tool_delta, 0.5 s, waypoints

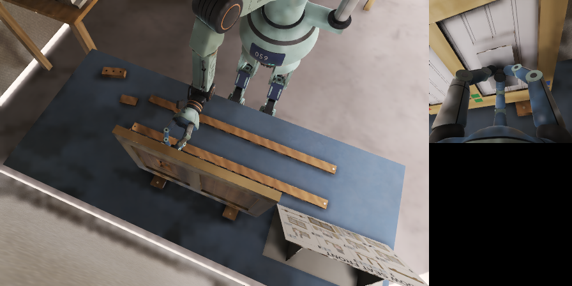R -115 840 332, -39 0 -92, -66 70 28, 17, tips 0 -17 146, 13 7 146, -15 8 146. Base. Camera 1026, 3 92 38, 100 -3 0

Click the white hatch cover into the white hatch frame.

R498501510500500500485t500507497i489494494m511494495 B500500500
